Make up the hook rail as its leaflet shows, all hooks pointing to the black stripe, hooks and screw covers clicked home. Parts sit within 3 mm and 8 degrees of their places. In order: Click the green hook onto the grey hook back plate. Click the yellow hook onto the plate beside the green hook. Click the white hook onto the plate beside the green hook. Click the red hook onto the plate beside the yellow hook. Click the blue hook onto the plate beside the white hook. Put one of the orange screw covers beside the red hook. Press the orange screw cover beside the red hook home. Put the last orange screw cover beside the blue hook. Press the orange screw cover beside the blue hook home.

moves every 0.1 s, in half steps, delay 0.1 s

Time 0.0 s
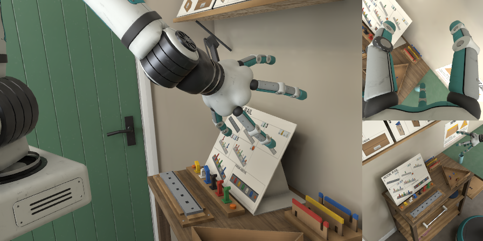C514 R537535419565544562553533421158t500410647i585472647m553573647r447573647l415472647e424437393

hold
B502504500
B509515500
B517528500
B523539499
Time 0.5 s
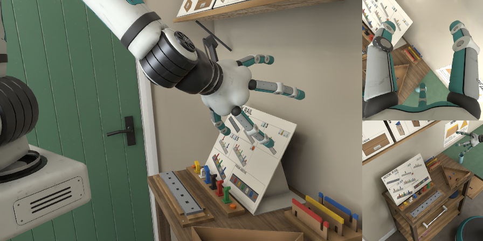C514 R536535424565544562553533422158t500410647i585472647m553573647r447573647l415472647e422437400

B527545499
R499500504 B527546500
B524541500
B518531500
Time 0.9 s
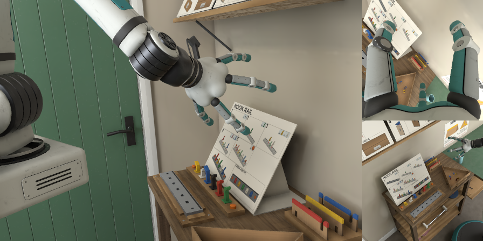C514 R528535448565544562553532421158t500410647i585472647m553573647r447573647l415472647e415437421

B511518500
hold
hold
hold
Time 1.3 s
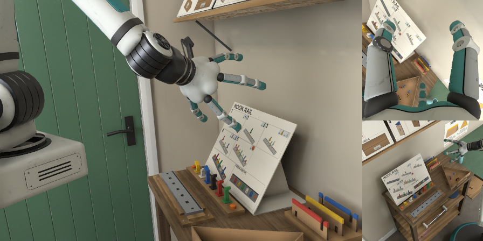C514 R527535452565544562552533421158t500410647i585472647m553573647r447573647l415472647e414437426

hold
hold
hold
hold
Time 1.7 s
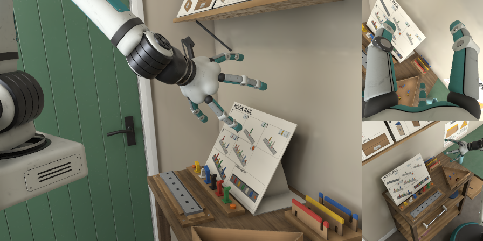C514 R527535452565544562553532421158t500410647i585472647m553573647r447573647l415472647e414437426

hold
hold
Ri504499498l496499498
Ri512496494l488496494
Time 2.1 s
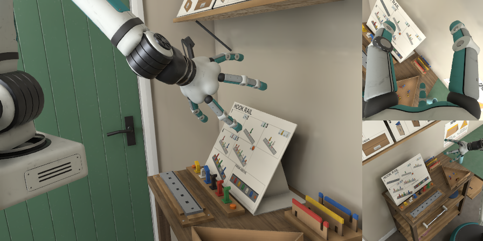C514 R527535452565544562553533421158t500410647i586472646m553573647r447573647l414472646e414437426

Ri513496493l487496493
Ri517495490l483495490
Ri513496491l487496491
Ri512496491l488496491
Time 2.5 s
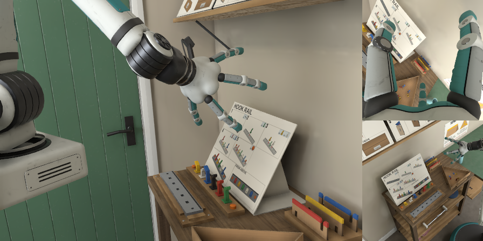C514 R527535452565544562553533421158t500410647i604466636m553573647r447573647l396466636e414437426

Ri509497493l491497493
hold
Rt500501500m499499500r501499500
R500500500t500505500m497496500r503496500
R500500502500498500500t500508500m495494500r505494500
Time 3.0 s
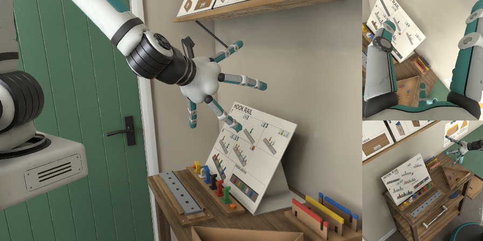C514 R527535452565544562553533421158t500411647i612464630m552572647r448572647l388464630e414437426

R498504510498494502500t500510500m494492500r506492500
R496508518495490503500t500510500m494492500r506492500
R494514531493482507500t500508500m494492500r506492500
R493520546492474509500t500506500m494491500r506491500
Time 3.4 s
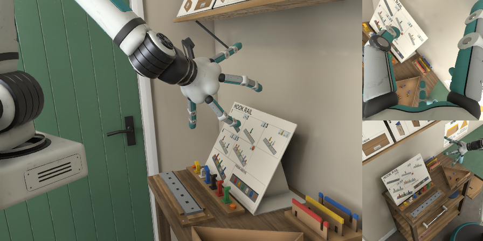C514 R527536455561546564557532424137t500424647i611464631m545562647r455562647l389464631e416437426

R489526555488468510500t500505500m494491500r506491500
R487530556485464511500t500506500m494491500r506491500
R483534556483462513500t500507500m494491500r506491500
R481538553481462513500t500508500m493491500r507491500
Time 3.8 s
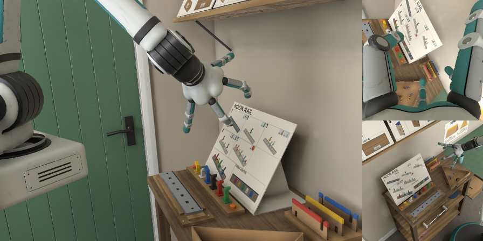C514 R523543467540557572572530437115t500431647i611464631m537551647r463551647l389464631e425439426

R480538549479462512500t500508500m493491500r507491500
R479538543477462512500t500508500m493491500r507491500
R480540537478464510500t500508500m493491500r507491500
R483540533476466509500t500508500m494491500r506491500
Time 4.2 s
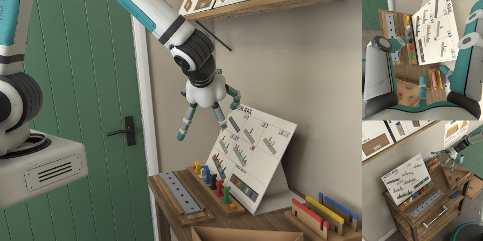C514 R518552478514571569585527455090t500441647i611464631m529541647r471541647l389464631e434441429

R484540527474466509500t500509500m497495500r503495500
R487538524474466507500t500510500m498496500r502496500
R490538518473468505500t500510500
R493538515471470502500t500503499m497497499r503497499
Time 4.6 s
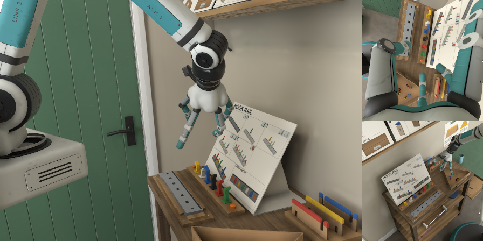C514 R515561483493584554593525473072t500453647i611464631m525534647r475534647l389464631e443445435

R497536514471470500500t500509497i499500501m494493497r506493497l501500501
R502534513469470500500t500503500i501499498m500501500r500501500l499499498
R506532509468472498500t500505499i501500499m499498499r501498499l499500499
R510530510468472496500t500499501i503499497m503503501r497504501l497499497
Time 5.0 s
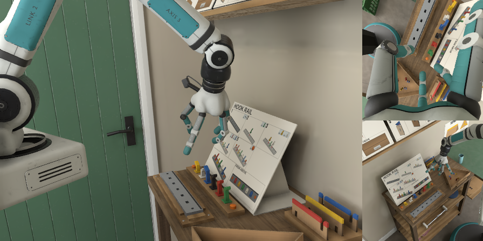C514 R515570486483594530597521489061t500460646i610464632m522531646r478531646l390464632e450449442

R514528511469472492500m502502501r498502501
R520526512469474490500
R526522513470474488500
R529520516470474486500
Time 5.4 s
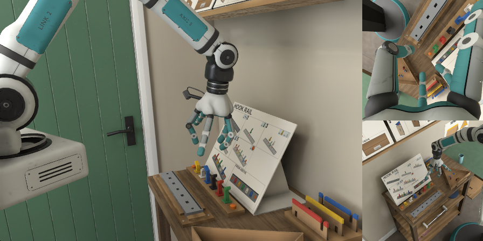C514 R519577488485599504599515505065t500459646i611464630m524533647r476533647l389464630e455455451

R533518521471476484500
R532514523471476482500
R532510523475478483500
R528506522481482484500
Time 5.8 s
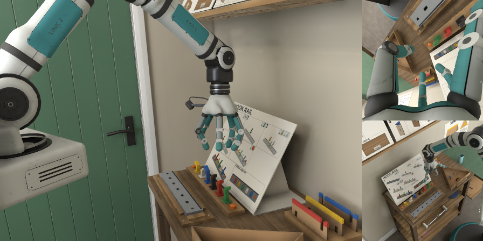C514 R527580492498598480597506522065t500459646i612464630m524533647r476533647l388464630e458461460

R521502516486488487500
R514500511490492490500
R507500505495494495500
R502500500
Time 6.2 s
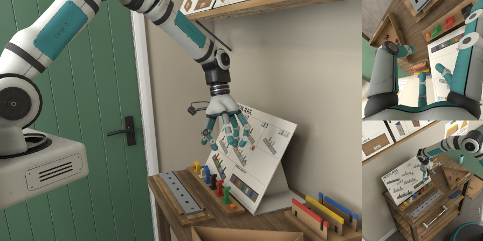C514 R532581496509595471595500530065t500459646i612464630m524533647r476533647l388464630e458463464

hold
hold
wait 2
R499498496
hold
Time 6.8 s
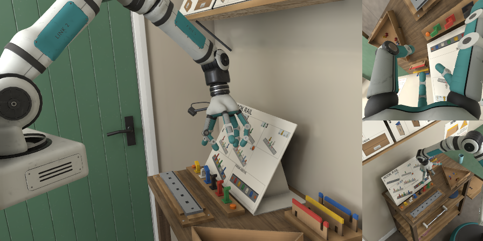C514 R532581496509595471595500530065t500459646i612464630m524533647r476533647l388464630e459463464

R499498496498500500500
hold
hold
hold
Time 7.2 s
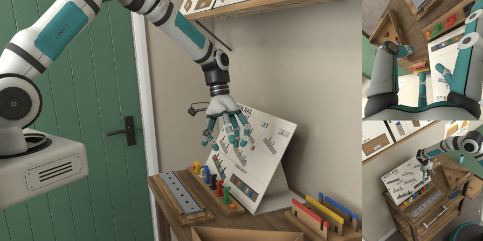C514 R532581495509595470595501530065t500459646i612464630m524533647r476533647l388464630e459463464

R498500498
R498512498e500514500
R498528498e500530500
R498540498e502542500
R500550498e504546503
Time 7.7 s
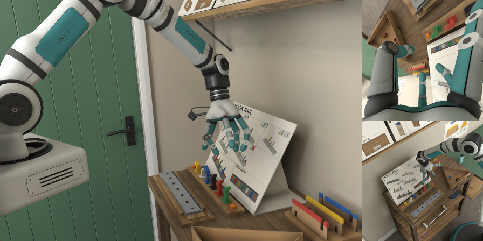C514 R532587495509595470595501530065t500459646i612464630m524533647r476533647l388464630e459469464

R500546498e504544503
R500538498e500540500
R498536498e498540500
R498538498e500542500
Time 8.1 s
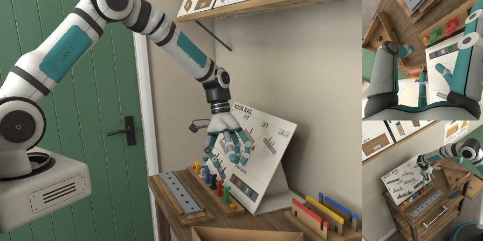C514 R532597495509595470595501530065t500459646i612464630m524533647r476533647l388464630e459478465

R498538498e500540500
R500536498e500540500
R500530498e498538498
R498518498e496528497
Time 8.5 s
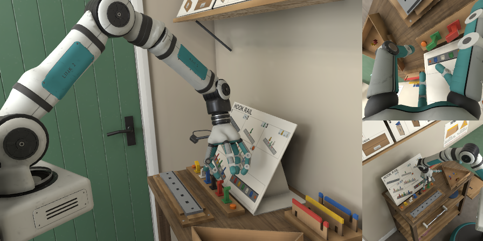C514 R532605495509595470595501530065t500459646i612464630m524533647r476533647l388464630e459487465

hold
hold
hold
hold
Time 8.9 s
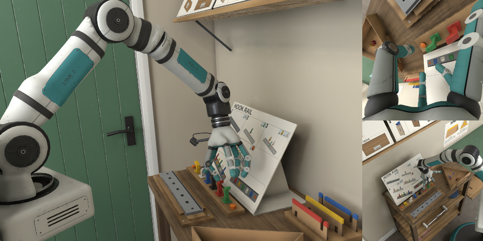C514 R532606495509595470595500530065t500459646i612464630m524533647r476533647l388464630e458488464

hold
Rt500502500i501500499m498497500r502497500l499500499
Rt500506500m496494500r504494500
Rt500509501m494492500r506492500
Rt500511501m493491500r507491500
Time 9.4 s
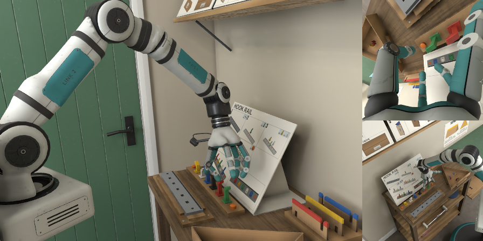C514 R532606495509595470595500530054t500465647i611464631m521528647r479528647l389464631e458488464

Rt500510500m496495500r504495500
Rt500505500m496495500r504495500
Rt500503499m498498499r502498499
Rt500508497i501500499m495494497r505494497l499500499
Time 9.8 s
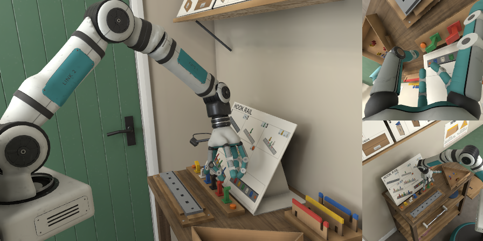C514 R532606495509595470595500530037t500474647i611464631m516521647r484522647l389464631e458488464

Rt500502499i502499498m499499499r501499499l498499498
Rt500505498i501499499m497496498r503496498l499499499
Rt500497501i504499496m501501501r499501501l496499496
Ri502499497l498499497
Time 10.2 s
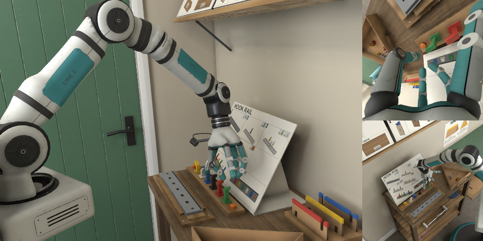C514 R532606495509595470595500530028t500478645i611464631m513518645r487518645l389464631e458488464

hold
Rt500499501i503499497m501501501l497499497
R498500500
R497504504i504499496l496499496
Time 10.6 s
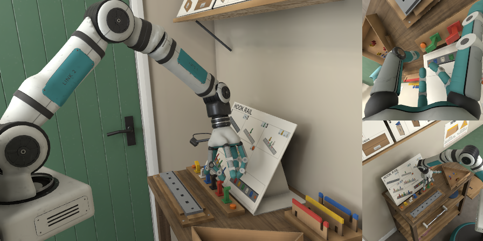C514 R532606495509595470595501530033t500475647i611464631m514520647r486520646l389464631e459488464

R494510509
R491516515502500498500
R489518514i502499498l498499498
R492518509
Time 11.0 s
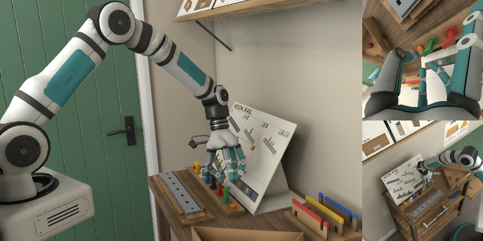C514 R530610498510595471595500530033t500475647i610464632m515520647r486520646l390464632e459490466

R495516503
R498510500500502500500i503499497l497499497
hold
hold
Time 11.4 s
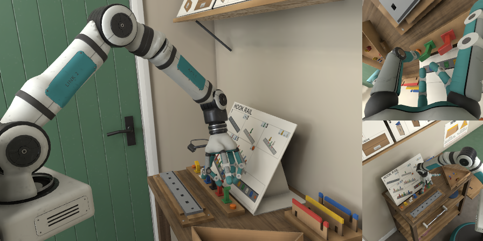C514 R530612499509595471596500529033t500475647i611464631m515520647r486520646l389464631e459491467

R500498498
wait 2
R498500498t500502500i502500498m499499500l498500498
R499504496t500505500m497496500r502497501
R501514496t500505500
R501522496t500505500i502499498m497496500r503496500
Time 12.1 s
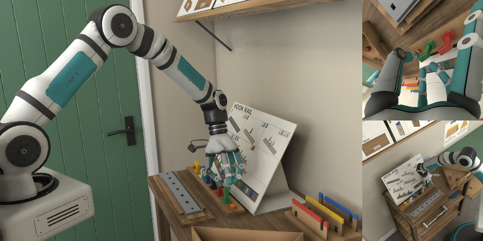C514 R530613499509595471596500529029t500479647i611464631m513518647r486519647l390464631e460492468

R500522498t500505500m497496500r503495500
R498516498t500505500m497496500r503495500
R498508498t500505500m497495500r503495500
Rt500505500m497495500r504495500
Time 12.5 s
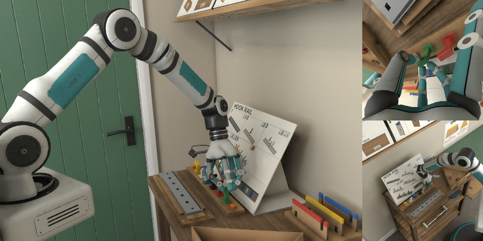C514 R530618499509595471596500529017t500485647i611464631m510514647r490514647l390465632e461493469

Rt500502499m499498499r502498499
Rt500505497i500500499m498496497r503496497l498499498
R500500498t500508495i497501502m496494495r504494495l501500501
R500494498t500509494i494502505m495493495r505493495l505501504
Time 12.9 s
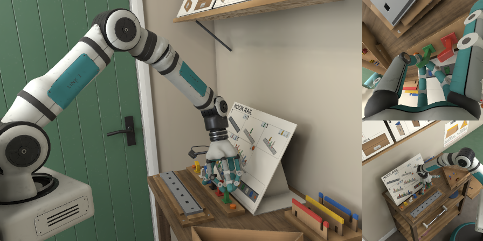C514 R530618499509595471596500529014t500486647i609465633m509512647r491513647l390465632e461494469

R498484498500496500500t500509495i494502505r504493496l507502505
R494476499500488500500i496501503m496494496l507502505
R487470504500474500500i498501501l506502505
R480470510500458500500i499500501l506502504
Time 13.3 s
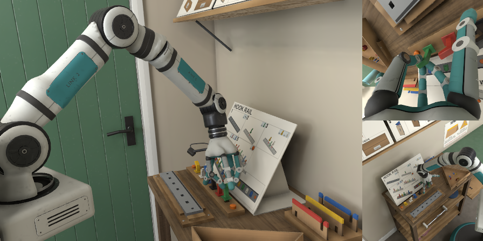C514 R529614499512595472592500539013t500486646i600468640m508512646r491512647l398467638e459490467

R468472518502450500500l506502504
R456476526500446500500
R445480532500446500500m497494497l504501502
R438484536500446500500
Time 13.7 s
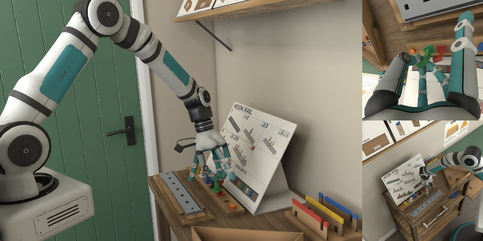C514 R520609505522595479569500572013t500486646i599468641m508512646r491512647l404469642e449482466

R433488538500446500500i501500499r503493496l503501502
R429492539500444500500l503501502
R429496541502444502500
R433498540502446502500m497493496l501500500
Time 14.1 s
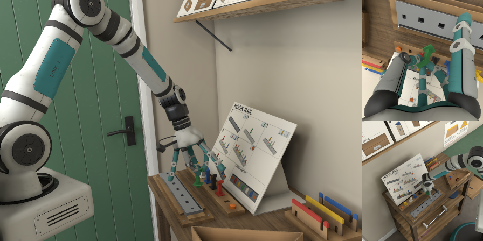C514 R505607514529595490533500594013t500486646i596469643m508512646r491512647l408470644e439477465

R440500533500446500500
R447502528500446500500
R457504522502446502500l502501501
R468508516502448502500
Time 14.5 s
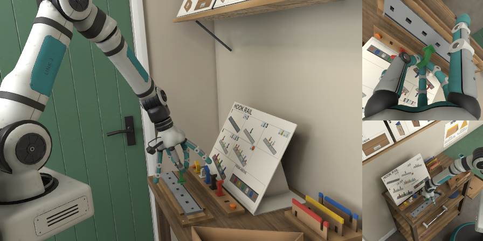C514 R493608522530595502492500600013t500486647i595469643m509512646r491512646l408470644e434474463

R482510509500460500500
R491512502500474500500
R496510499502486500500
R498506498
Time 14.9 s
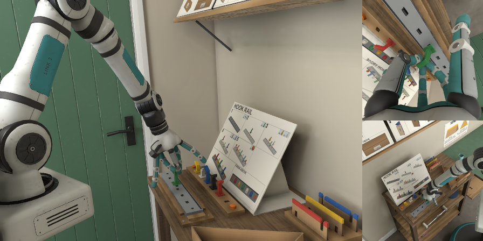C514 R490611524529595509471500596013t500486647i595469643m509512646r491512646l410471645e433474463

hold
R501500496
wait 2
Rt500509495m498493497r502493497
hold
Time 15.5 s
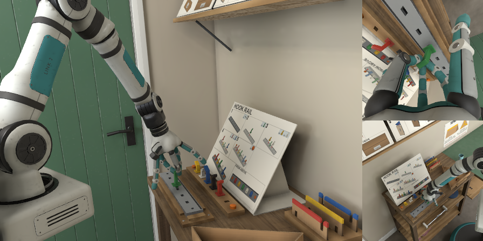C514 R490611524529595509470500596013t500486647i595469643m509512646r491512646l410471645e434474463

hold
R500498498
R500500498
R502500500498502498500
R504502501496504497500
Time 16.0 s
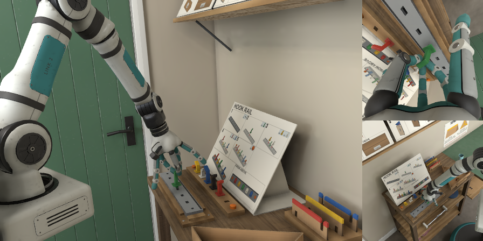C514 R491611524529595509471500596013t500486647i595469643m509512646r491512647l410471645e434474464

R502504500
R502506500
R502510498
R500512498
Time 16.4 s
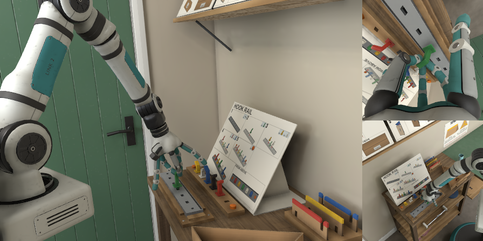C514 R491613524530595507472502596013t500486647i595469643m509512646r491512647l410471645e435475466

R500508498
R500504498
hold
R499498496
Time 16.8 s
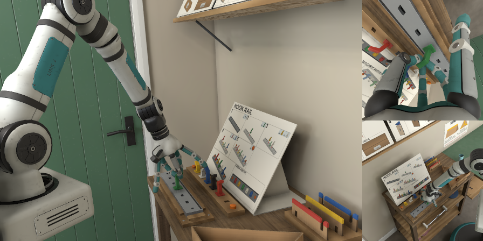C514 R491615524530595507472502596013t500486647i595469643m509512646r491512647l410471645e435476467

hold
hold
R500502498t500512493m497492495r504492495l500500499
R500506498t500518488i506498496m493487491r507487491l498500499
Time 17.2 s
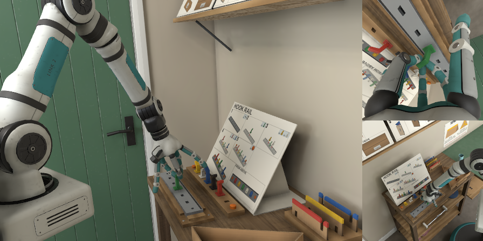C514 R491615524530595507472502596013t500486647i595469643m509512646r491512647l410471645e435476467

R500510498t500522485i505498496m491484489r510484488l499500499
R499514496i504499497r509484489
R499516496m493484490l501500501
R499518496498500500500l501500501
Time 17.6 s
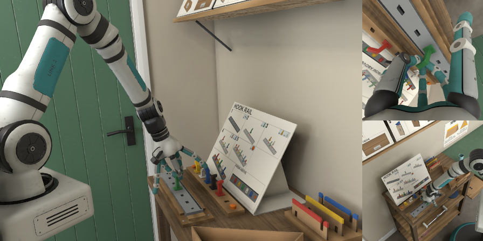C514 R491616525531595508472501596011t500487646i596469642m507511645r492512646l410471644e436477468

R499512496
R499506496t500520487m490485490r511485489
R499498496
R499490496
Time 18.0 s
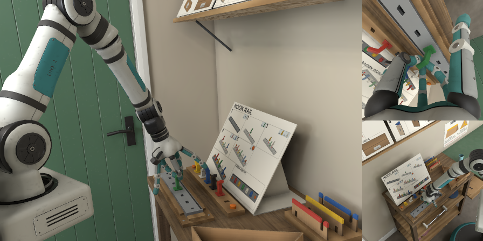C514 R491616524531595507472502596011t500487646i596469643m507512645r492511646l410471645e436477468

R499490496
Rm490484488l501500500
hold
hold
